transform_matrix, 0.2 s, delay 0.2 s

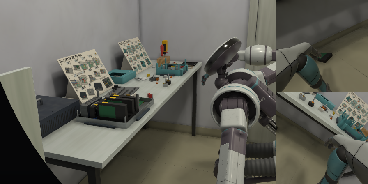R 372 -516 736, 0 -1 -100, 100 0 0, 119, tips 21 -28 143, 30 144 145, 6 145 145. L 597 286 96, 37 -25 -90, -91 11 -40, 119, tips 21 13 152, 30 -129 154, 6 -129 155. Base. Camera 69 1598 1325, 39 -87 -29, -92 -40 -4
right matrix: 0.001 1.000 -0.002 0.372 1.000 -0.001 -0.008 -0.516 -0.008 -0.002 -1.000 0.736; gripper: 0.119; thumb: 0.021 -0.028 0.143; index: 0.030 0.144 0.145; middle: 0.006 0.145 0.145
left matrix: -0.194 -0.910 0.366 0.597 -0.963 0.106 -0.248 0.286 0.187 -0.401 -0.897 0.096; gripper: 0.119; thumb: 0.021 0.013 0.152; index: 0.030 -0.129 0.154; middle: 0.006 -0.129 0.155
base: 0.000 0.000 0.000

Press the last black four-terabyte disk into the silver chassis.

right matrix: 0.002 1.000 -0.002 0.372 1.000 -0.002 -0.008 -0.515 -0.008 -0.002 -1.000 0.735; thumb: 0.022 -0.028 0.143; middle: 0.006 0.144 0.146
left matrix: -0.485 -0.766 0.422 0.718 -0.874 0.434 -0.216 0.250 -0.017 -0.474 -0.880 0.113; index: 0.030 -0.129 0.153; middle: 0.006 -0.130 0.154
